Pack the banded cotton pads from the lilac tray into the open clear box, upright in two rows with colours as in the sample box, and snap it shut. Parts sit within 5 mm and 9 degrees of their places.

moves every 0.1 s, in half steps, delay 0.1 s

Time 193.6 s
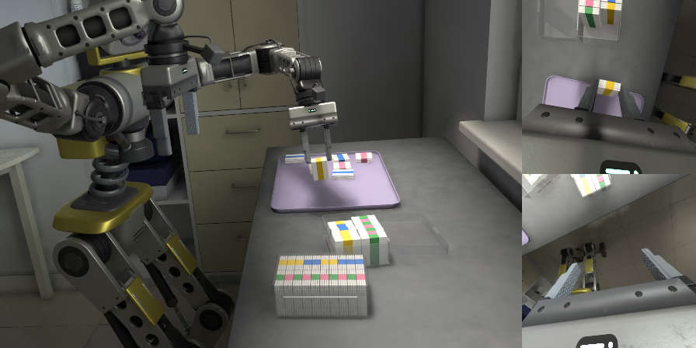C519 R463557455500600500475500403110e397520434 L528598533504589455400507506037e506548627

L512508415465492507500
L513508416465492507500
L511510427469492505500
L509508440475492504500
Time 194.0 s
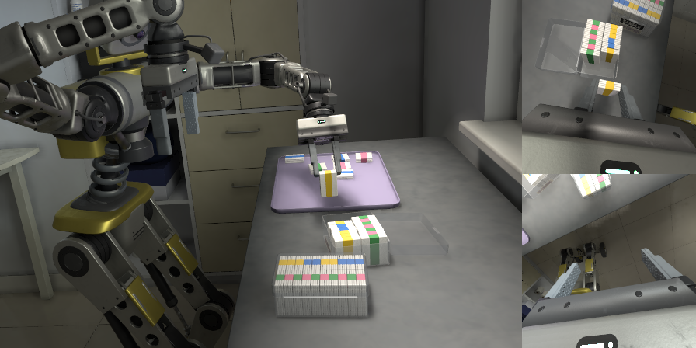C519 R463557455500600500475500403110e397520434 L531600515502576435400502498037e507557620

L507504463484496501500
L504502484493498500500
L501500496497500500500
hold
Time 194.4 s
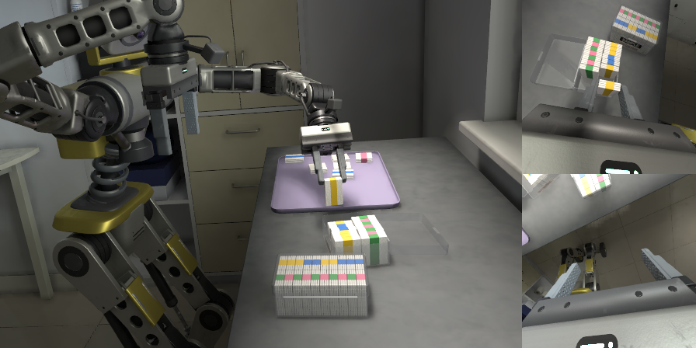C519 R463557455500600500476500403110e397520434 L532600510503571429400500496037e507560617

hold
hold
hold
L499504487
L500510473
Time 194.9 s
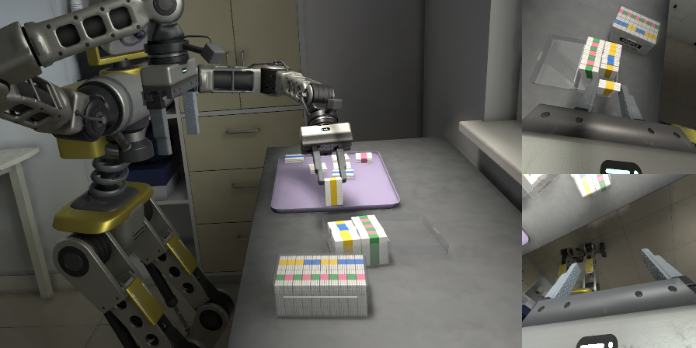C519 R463557456500600500476500403110e397520434 L532600509503570429400500496037e507560616

L500518458
L502522452
L502524457
L501528468
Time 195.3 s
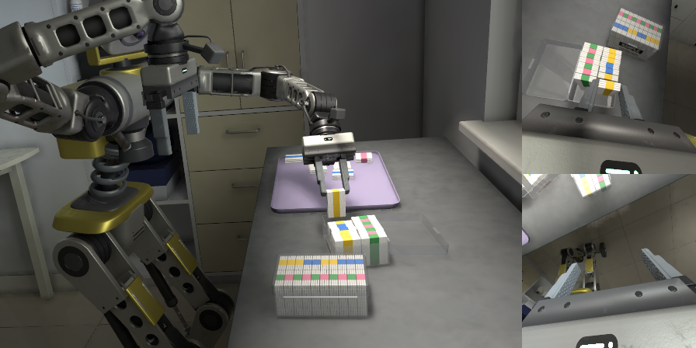C519 R463557455500600500475500403110e397520434 L532605500503571429400500496037e507563607

L501536478
L501540486
L500532490
L500516493
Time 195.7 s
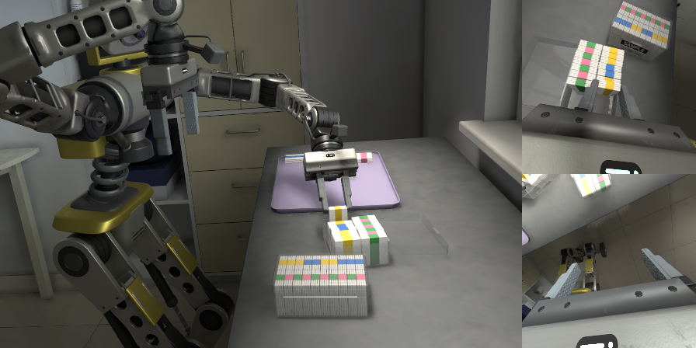C519 R463557455500600500476500403110e397520434 L532613496503571429400500496037e506567602

L501506496
hold
hold
hold
L500500500500500500517
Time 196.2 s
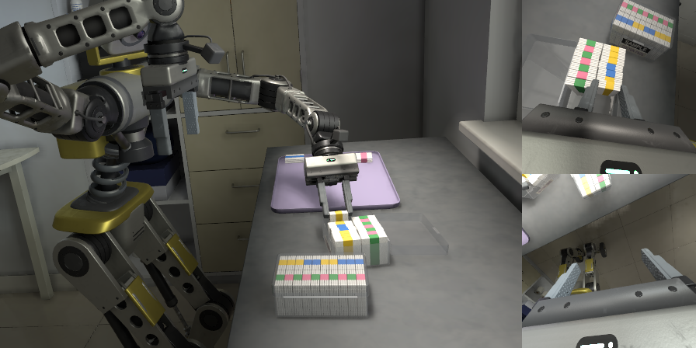C519 R463557455500600500476500403110e397520434 L532613495503571429400500496037e506567602

hold
hold
hold
L500492500
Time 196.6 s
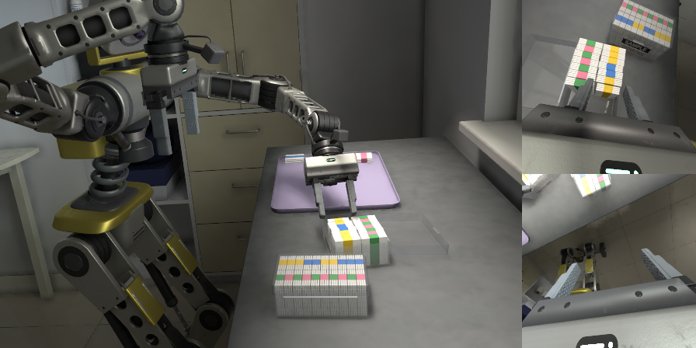C519 R463557455500600500475500403110e397520434 L532613495503571429400500496054e506567602

L500480500
L500470510502502497500
L503464527509510491500
L506468543514516483500
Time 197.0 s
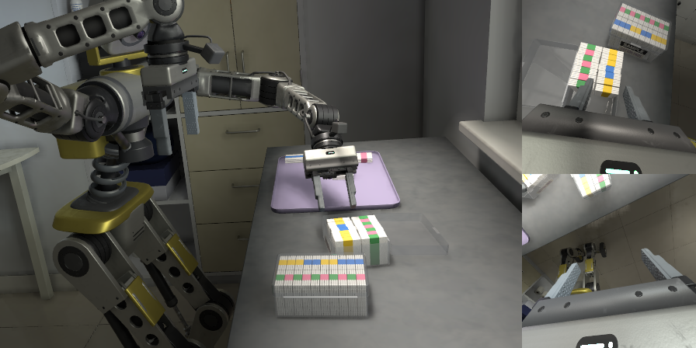C519 R463557455500600500475500403110e397520434 L533608498503573431400503499054e507563604

L506482553517520480500
L507494559520522480500
L508496560521524478500
L508496560521524478500
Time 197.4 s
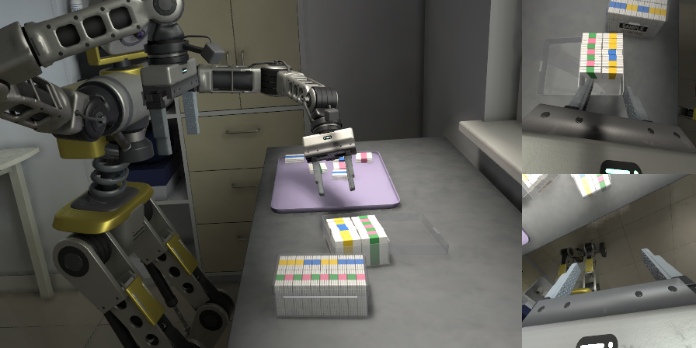C519 R463557455500600500476500403110e397520434 L534605511505581441403519517054e508557611

L506498561521522478500e499472532
L507498562521522478500e498470533
L508498560520524480500
L507498559520524480500
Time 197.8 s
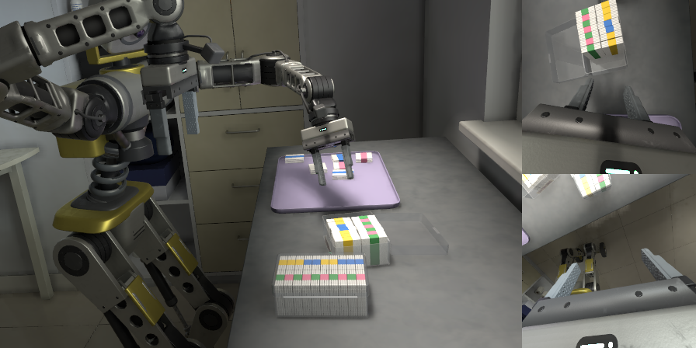C519 R463557455500600500475500403110e397520434 L536604523509587452411529535054e508553617

L507496559519522477500
L507500562521522478500
L508500560520522480500
L507500559520522480500
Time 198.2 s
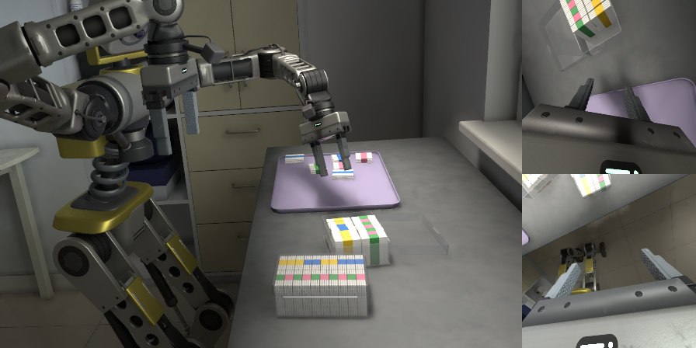C519 R463557455500600500476500403110e397520434 L537604536517591463424536554054e506549624

L507498559520522480500
L507500559520522480500
L507502559518522478500
L507502559518522478500
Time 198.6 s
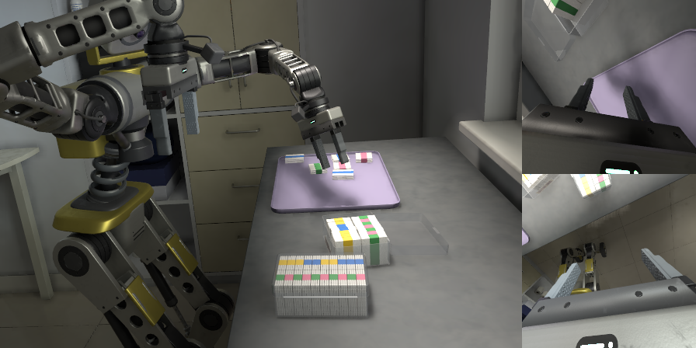C519 R463557455500600500475500403110e397520434 L539604551528592473443538573054e503545634

L507506559521522478500e484486536
L508508557521522478500
L507508559520522480500
L507510562520522480500
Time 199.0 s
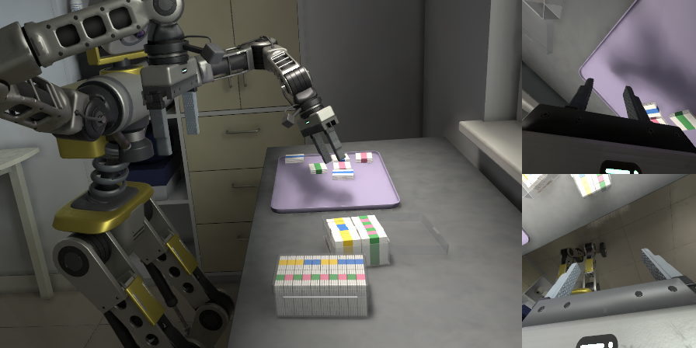C519 R463557455500600500475500403110e397520434 L540605564539590481463534587054e499544642

L507514562521522478500
L507516559519522477500
L507516559518522478500
L507518562520522480500
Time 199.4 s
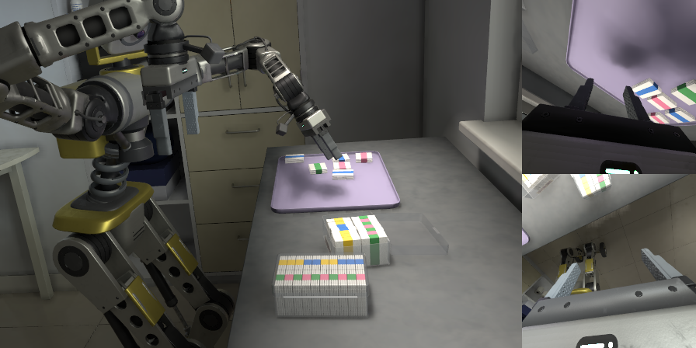C519 R463557455500600500475500403110e397520434 L542608577551585486484525596054e494545652

L508520560521524478500
L507522559521524478500
L506522561521522478500e464510540
L508522557518520478500e463510538
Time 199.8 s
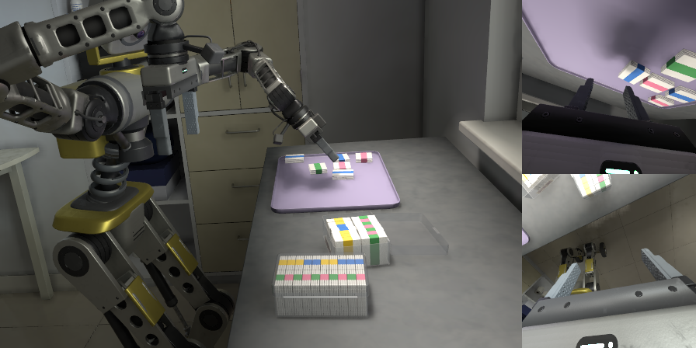C519 R463557455500600500476500403110e397520434 L543613591563577489505510599054e486548661

L508520550516518482500
L505516538512514487500
L502508521506508492500
L500504510502504497500
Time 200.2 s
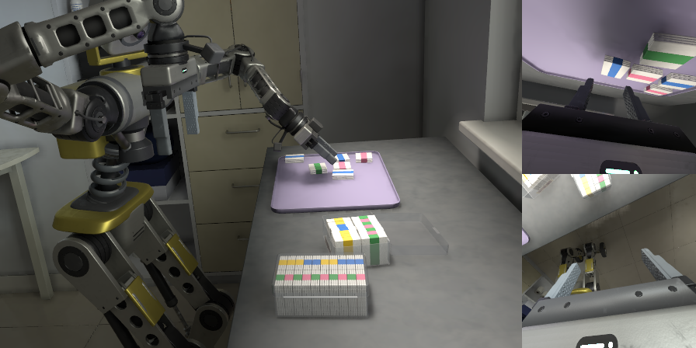C519 R463557455500600500476500403110e397520434 L545616599570571488516501599054e480550667

hold
hold
hold
L506510502500498500466
L513520502
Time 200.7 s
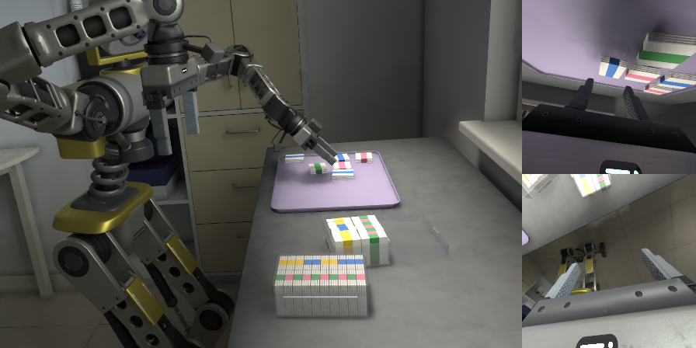C519 R463557455500600500476500403110e397520434 L545617599570571488517500599052e480551667

L518532503502500501500
L515536503
L510530503
L504520501
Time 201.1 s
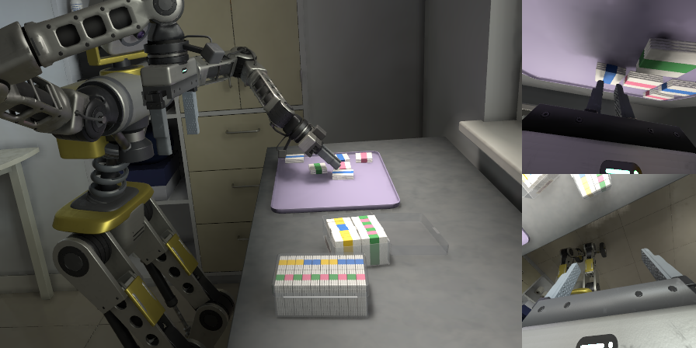C519 R463557455500600500476500403110e397520434 L548624600569571489517499599020e483553665

hold
hold
L498504496
L499502492
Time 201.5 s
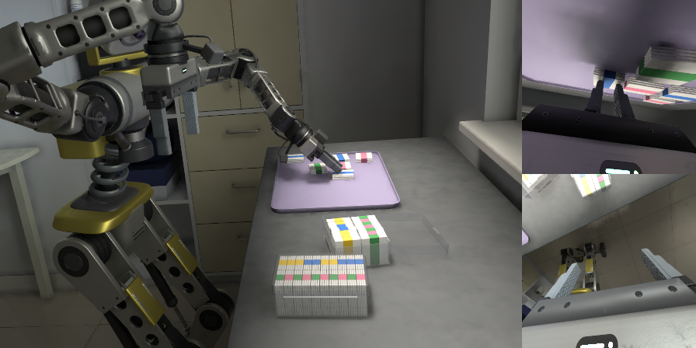C519 R463557455500600500476500403110e397520434 L548625600570571489517500599020e483553664

L498502489500500500500
L498502489
L498502489
L497500490
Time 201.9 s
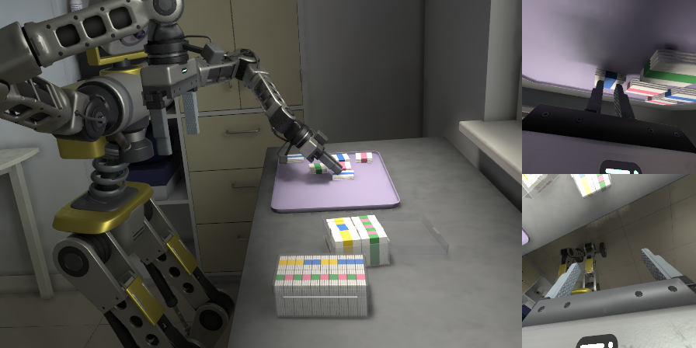C519 R463557455500600500476500403110e397520434 L548625598570571489516500599020e485554663

L499500494
hold
L500496500
L500490500500500500538
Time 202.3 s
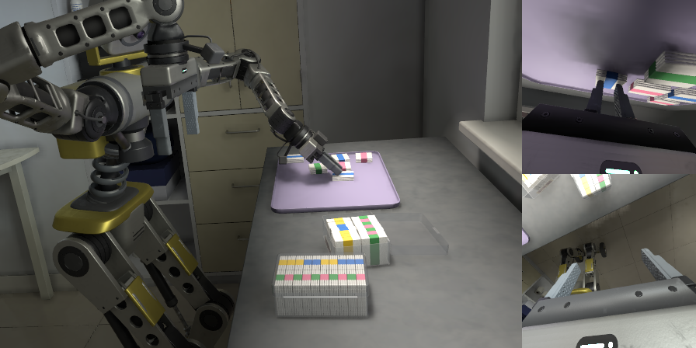C519 R463557455500600500475500403110e397520434 L548625597570571489517500599020e485553662

L493484503
L485482504
L486488502
L492494501
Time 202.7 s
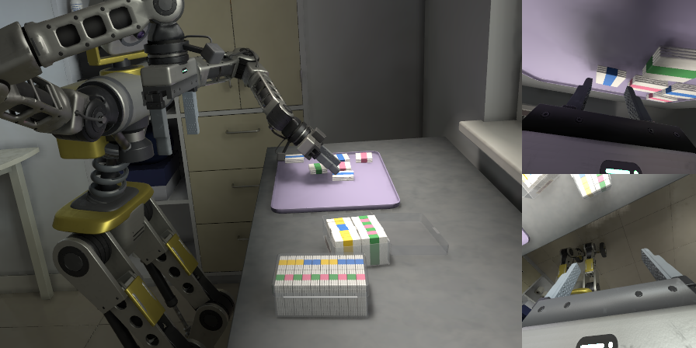C519 R463557455500600500476500403110e397520434 L546622597570571489517500599058e483553664

hold
hold
hold
L501510498
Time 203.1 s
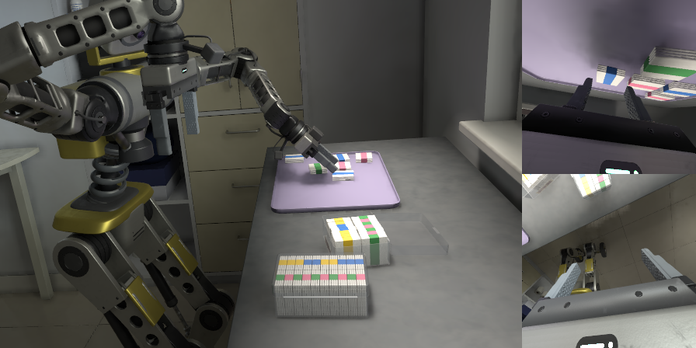C519 R463557455500600500475500403110e397520434 L545622597570571489517500599058e483553665

L502522497
L501528498e511502491
L500526500500500500494
L500516500
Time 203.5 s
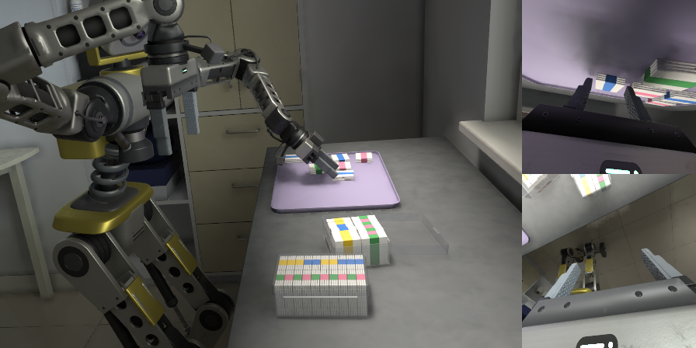C519 R463557455500600500475500403110e397520434 L545627597570571489517500599057e485554663

L500510500
hold
hold
L498500499499500502484
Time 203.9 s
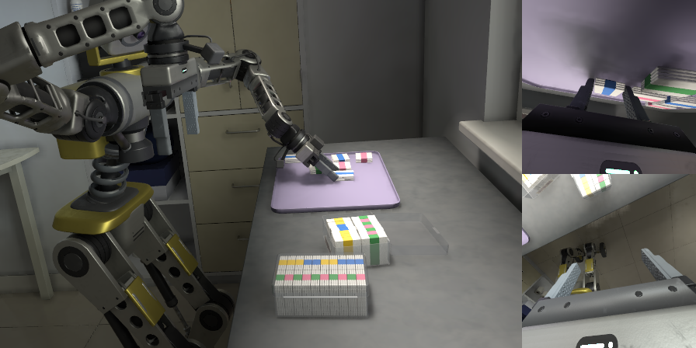C519 R463557455500600500476500403110e397520434 L545628597570571489516500599052e485554662

hold
L500500500500500500500
hold
hold
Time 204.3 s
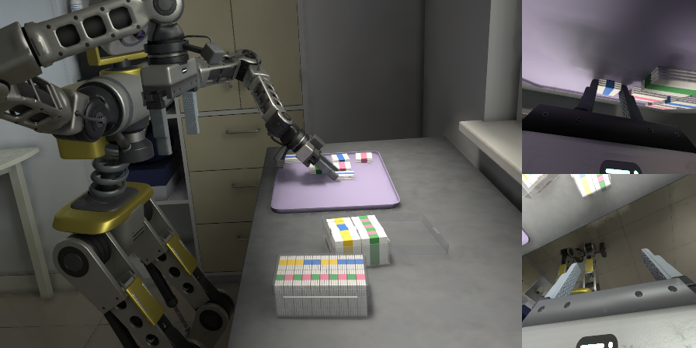C519 R463557455500600500476500403110e397520434 L545628597570571489516500599038e485554662

hold
L500488500
L498470499
L499446492496496502500
L497430483491490509500
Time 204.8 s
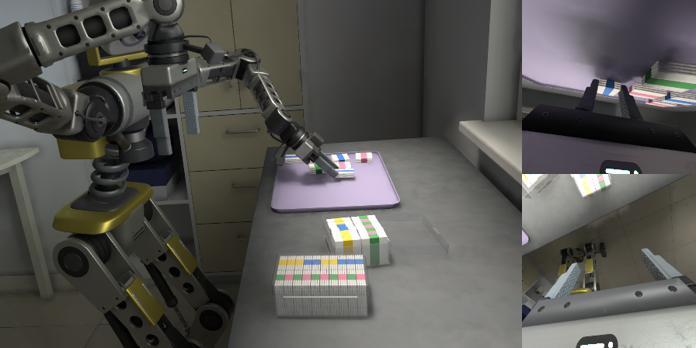C519 R463557455500600500476500403110e397520434 L545623597569571489516500599037e484552664

L496434468487484515500
L493448455483480520500
L492456450481478523500
L492460450481478523500
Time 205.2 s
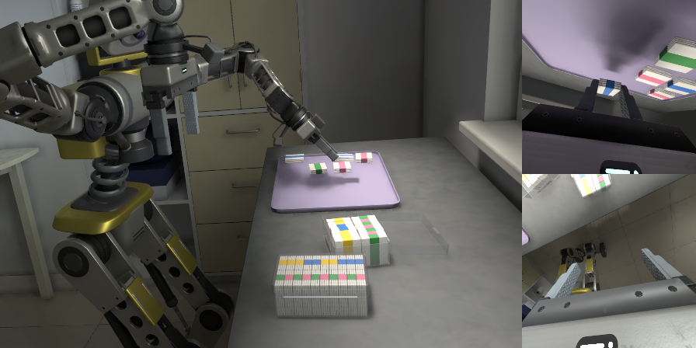C519 R463557455500600500475500403110e397520434 L544610589562578489503512599037e488546659

L493464451479476522500
L493466451479476522500
L493470451481478523500e523480468
L492474450481478523500e523480465
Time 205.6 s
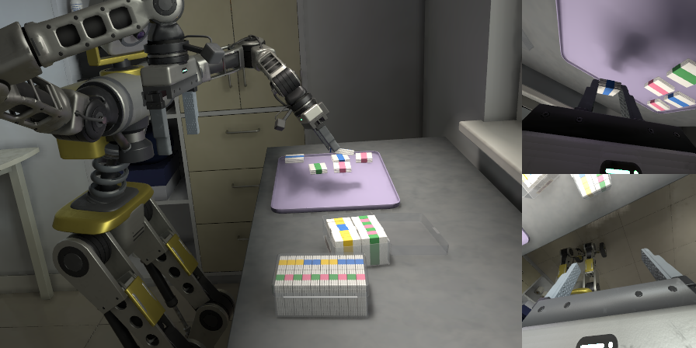C519 R463557455500600500476500403110e397520434 L542602578550586486482526595037e493542652

L492480450479476522500
L492484450479476522500
L492488450479478522500
L493490451479478522500
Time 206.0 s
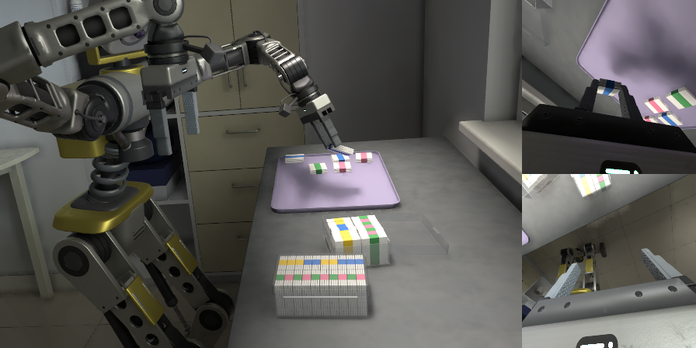C519 R463557455500600500476500403110e397520434 L540598567537591480460535585037e498540645

L493492451481478523500
L493496451482478522500
L492498453480478520500
L491500454480478520500
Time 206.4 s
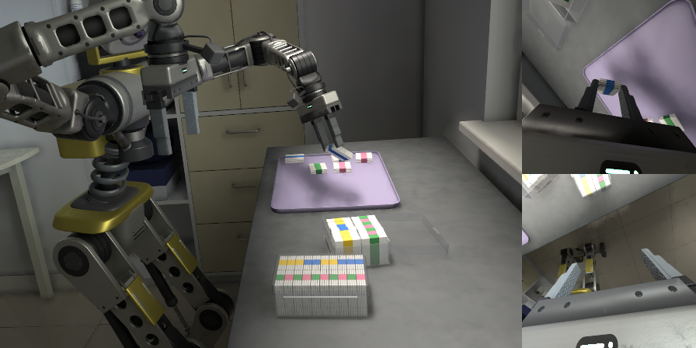C519 R463557455500600500475500403110e397520434 L539596556526593472440538571037e501542638

L492502453480478520500
L492502450479478522500
L492502450479478522500e509508477
L493502451479476522500
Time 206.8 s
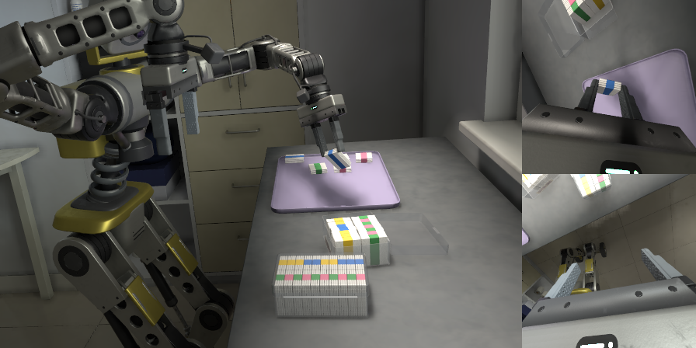C519 R463557455500600500475500403110e397520434 L537597545516591462423536553037e503544633

L492504453481476523500
L492504453481478523500
L492504450480478520500
L492506450480478520500
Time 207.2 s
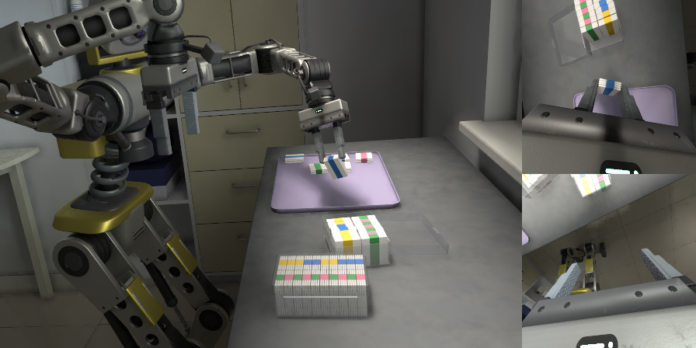C519 R463557455500600500476500403110e397520434 L535597534508587451410527533037e505548628

L493506451479476522500
L493506451479476522500
L491506451479478522500
L491508451479478522500
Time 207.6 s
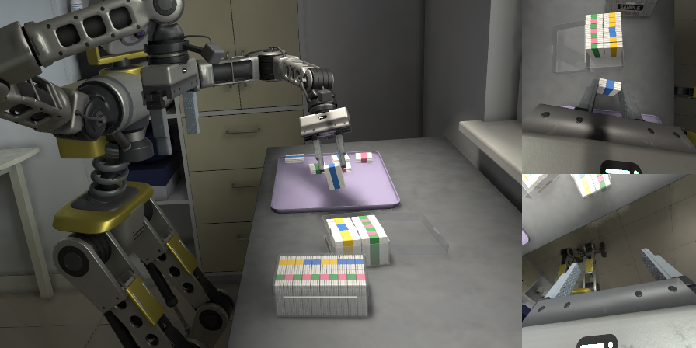C519 R463557455500600500476500403110e397520434 L534599523504579439402515513037e506553624

L493508455483478520500
L494506461486482517500
L496502475489488512500
L500502490
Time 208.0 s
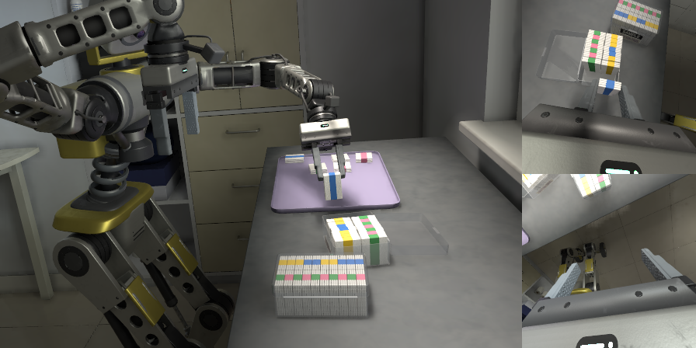C519 R463557455500600500475500403110e397520434 L532600514503572430400501497037e507557621

L501500496497498500500
hold
hold
hold
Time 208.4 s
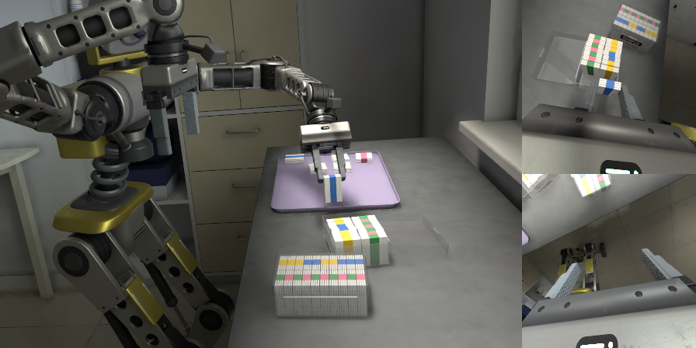C519 R463557455500600500476500403110e397520434 L532600513503570429400500496037e507557620

L499504492
L500508480
L500516466
L500520456502500501500
L500524458
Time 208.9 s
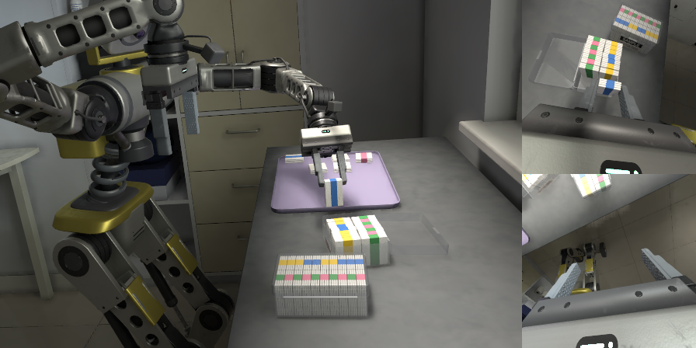C519 R463557455500600500475500403110e397520434 L532603508503571429400500496037e508559613

L501526468
L501532481
L501536488
L500538490e498514486
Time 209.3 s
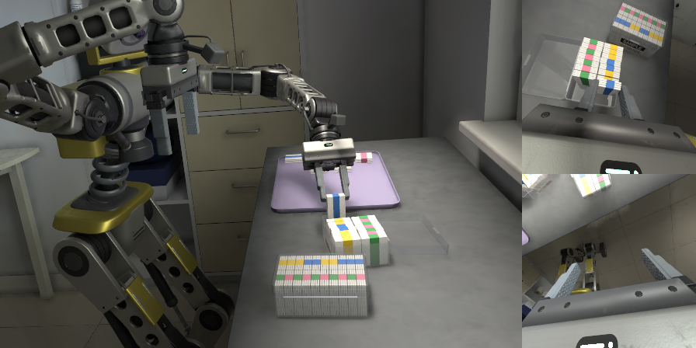C519 R463557455500600500476500403110e397520434 L532609502503571430400499496037e507562608

L500538493
L501528496
L501516496
hold
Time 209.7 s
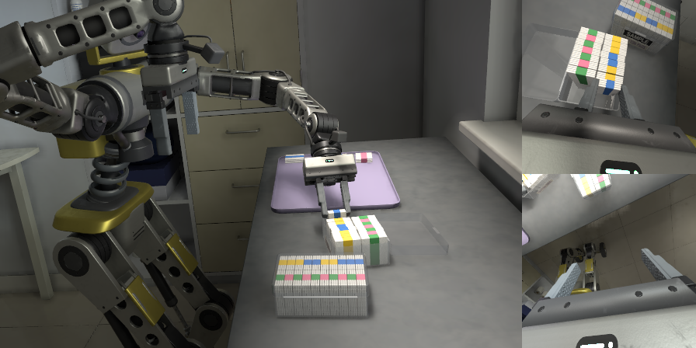C519 R463557455500600500475500403110e397520434 L532616500503571429400500496037e507565606

hold
hold
L500500500500500500521
hold
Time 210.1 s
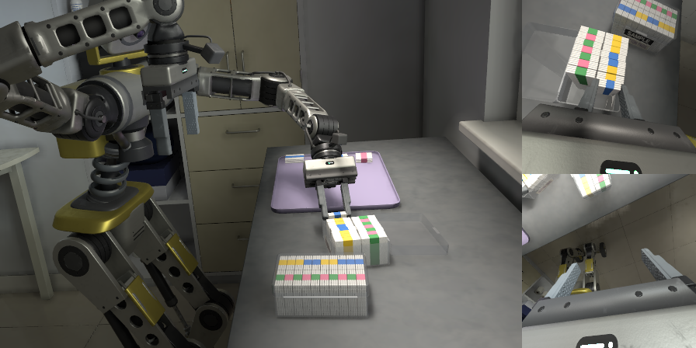C519 R463557455500600500476500403110e397520434 L532616500503571430400500496046e507565605

hold
hold
L498492499
L500480500
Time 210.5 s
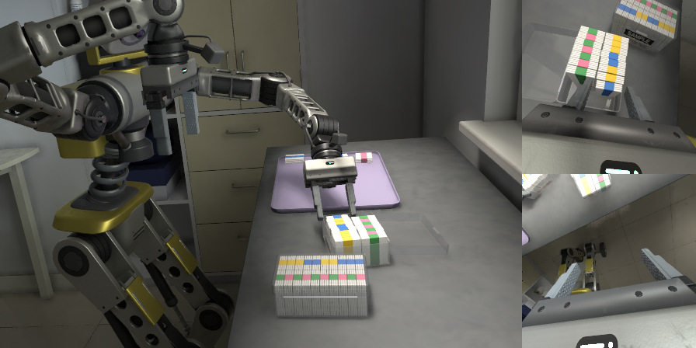C519 R463557455500600500475500403110e397520434 L532616500503571430400500496058e507565605

L505468513506500499500
L514460539514502498500
L520462568523502499500
L526474590531504498500
